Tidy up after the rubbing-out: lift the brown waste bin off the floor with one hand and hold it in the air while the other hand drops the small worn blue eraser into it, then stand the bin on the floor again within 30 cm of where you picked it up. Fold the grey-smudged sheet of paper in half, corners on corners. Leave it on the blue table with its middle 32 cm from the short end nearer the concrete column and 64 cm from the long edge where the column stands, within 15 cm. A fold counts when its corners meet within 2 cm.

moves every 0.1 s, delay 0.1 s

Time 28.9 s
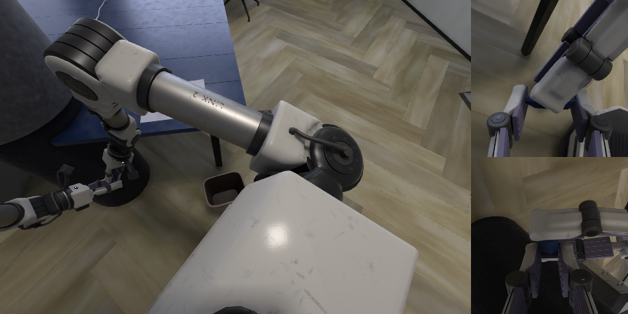C561 R391660317449580468447441439016e449546315 L390665313553559561585465460041e393566251

hold
hold
hold
R501499499500500500500
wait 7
R501499499500500500517
hold
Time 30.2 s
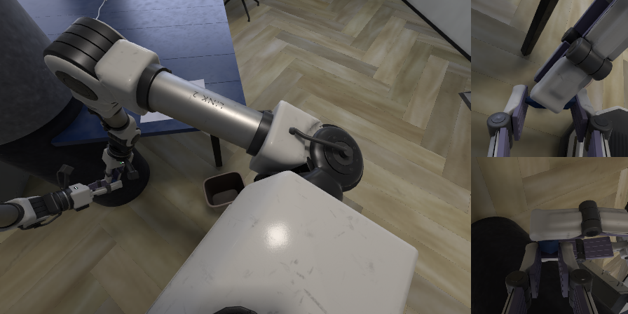C561 R391660317449580467447441439016e449546315 L390665313553559561585465460041e393566251

hold
hold
R502498501
R506492504500500501500
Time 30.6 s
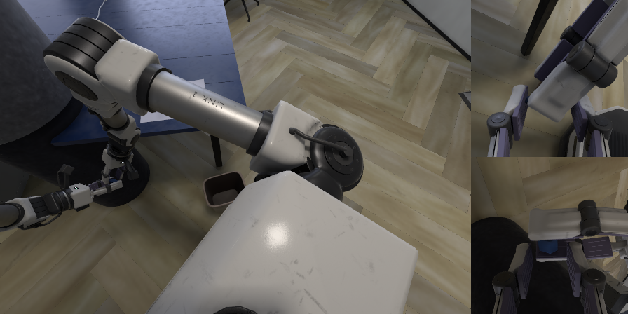C561 R391660317450580467447441439034e449546315 L390665313553559561585465460041e393566251

R510485506
R513480508
R514479508
R513480507
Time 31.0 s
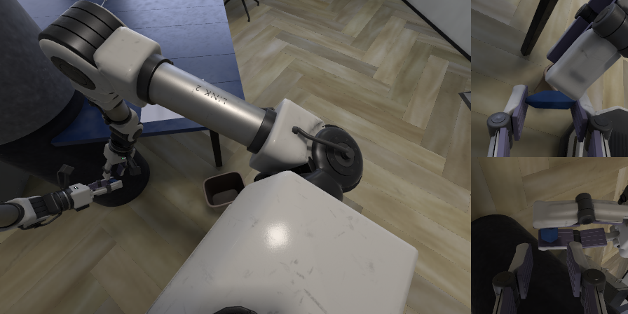C561 R394655319449579468447441439034e451540316 L390665313553559561585465460041e393566251

R510484505
R506492502
hold
hold
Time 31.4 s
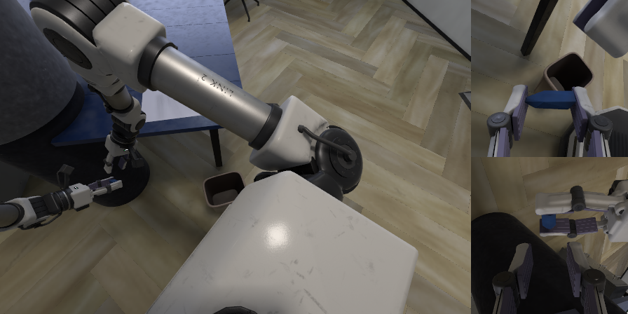C561 R398648322449579468447441439034e454534318 L390665313553559561585465460041e392566251

hold
R510509500496505497503
R519520500491510494504
R527530500487515492500
